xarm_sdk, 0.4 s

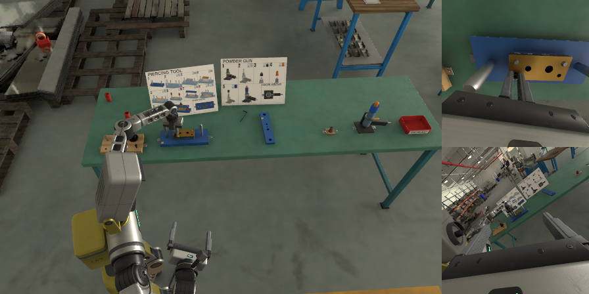R 288 -182 501, 37 91 -20, 83 -42 -36, 110. L 395 622 75, 1 -1 -100, 89 -46 1, 10. Base. Camera 239 -627 1518, 20 58 -79, 94 -34 -1
right.set_servo_cartesian([288.3, -181.7, 500.9, -119.1, -65.4, 4.8])
right.set_gripper_position(850)
left.set_servo_cartesian([395.1, 622.1, 74.6, 179.3, 0.5, 62.5])
left.set_gripper_position(81)
base.move(0.0, 0.0, 0.0)

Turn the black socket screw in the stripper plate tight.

right.set_servo_cartesian([288.4, -181.8, 500.9, -119.1, -65.4, 4.7])
left.set_servo_cartesian([396.1, 621.8, 74.7, 179.1, -0.4, 35.8])
left.set_gripper_position(3)
base.move(0.1, 0.0, 0.0)
